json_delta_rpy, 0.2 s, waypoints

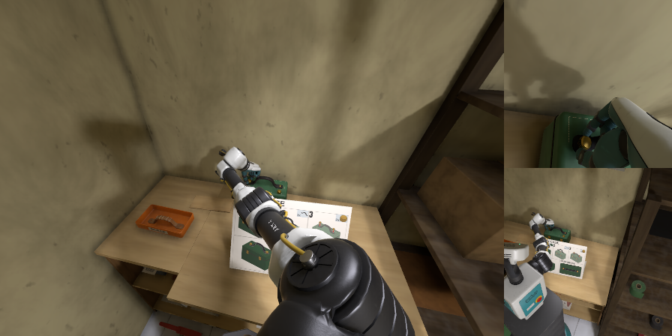R 478 -663 945, 0 0 -100, -8 -100 0, 10, tips 14 29 124, 16 62 126, 7 45 63, -9 41 57, -22 41 52. Base. Head -54 37. Camera 43 -77 1568, 46 -65 -60, -81 -58 0

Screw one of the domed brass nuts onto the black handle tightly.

{"arm": {"position": {"x": -1.4, "y": 0.0, "z": 0.1}, "rotation": {"roll": 0.1, "pitch": 0.0, "yaw": 14.2}, "grip": 0.18, "thumb": {"thumb_x": 0.5, "thumb_y": -4.6, "thumb_z": 0.0}, "index": {"index_x": -1.0, "index_y": 6.5, "index_z": -0.9}, "middle": {"middle_x": 0.0, "middle_y": -1.0, "middle_z": 4.5}, "ring": {"ring_x": 0.0, "ring_y": -1.0, "ring_z": 4.0}, "little": {"little_x": 1.0, "little_y": -0.9, "little_z": 2.9}}}
